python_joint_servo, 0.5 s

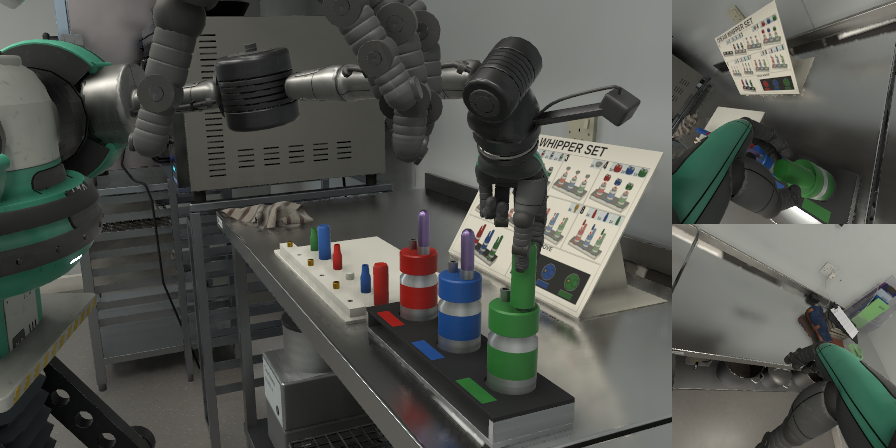R joints 120 95 -72 121 -91 101 -146, 339 -404 397, -1 0 -100, 98 -19 -1, 96, tips 15 -12 123, 21 106 124, 4 106 125, -13 107 122, -28 104 102. L joints 98 -12 -95 37 64 -104 109, 595 -11 209, 0 -1 -100, -43 -90 1, 32, tips 15 -24 124, 24 -70 125, 6 -70 125, -10 -40 66, -22 -39 60. Torso joints 345. Base. Camera 351 -692 426, 5 97 -25, 100 -6 -3
right.servo_j([2.097, 1.666, -1.264, 2.114, -1.580, 1.757, -2.550])
right.gripper.move(0.096)
right.move_thumb(0.015, -0.012, 0.123)
right.move_index(0.021, 0.106, 0.124)
right.move_middle(0.004, 0.106, 0.125)
right.move_ring(-0.013, 0.107, 0.122)
right.move_little(-0.028, 0.104, 0.102)
left.servo_j([1.712, -0.211, -1.658, 0.645, 1.118, -1.821, 1.902])
left.gripper.move(0.032)
left.move_thumb(0.015, -0.024, 0.124)
left.move_index(0.024, -0.070, 0.125)
left.move_middle(0.006, -0.070, 0.125)
left.move_ring(-0.010, -0.040, 0.066)
left.move_little(-0.022, -0.039, 0.060)
torso.move(0.345)
base.move(0.000, 0.000, 0.000)

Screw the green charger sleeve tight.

left.servo_j([1.713, -0.212, -1.661, 0.646, 1.116, -1.823, 1.893])
left.gripper.move(0.021)
left.move_thumb(0.015, -0.029, 0.124)
left.move_index(0.024, -0.065, 0.125)
left.move_middle(0.007, -0.065, 0.125)
left.move_ring(-0.010, -0.040, 0.065)
left.move_little(-0.021, -0.039, 0.060)
